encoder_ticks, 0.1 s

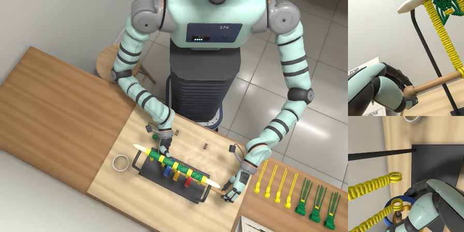R joints 21 30 -33 112 148 60 14, 557 -156 921, 91 33 26, 35 -25 -90, 66, tips 13 0 105, 17 77 105, 4 79 105. L joints 50 34 -43 84 23 -27 68, 653 53 937, 43 -53 -73, -81 12 -57, 17, tips 13 -25 104, 19 -55 105, 3 -55 105. Torso joints 252. Base. Camera 659 -131 1895, -30 -1 -95, -1 100 0
2284,2394,1676,3326,3731,2735,2213,66,13,0,105,17,77,105,4,79,105,2617,2436,1555,3005,2314,1744,2819,17,13,-25,104,19,-55,105,3,-55,105,252,0,0,2048

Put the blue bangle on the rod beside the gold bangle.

2282,2392,1676,3322,3729,2729,2216,51,14,10,106,17,69,106,5,76,105,2610,2413,1563,3018,2296,1717,2830,3,15,-41,99,18,-43,101,4,-49,102,252,0,0,2048
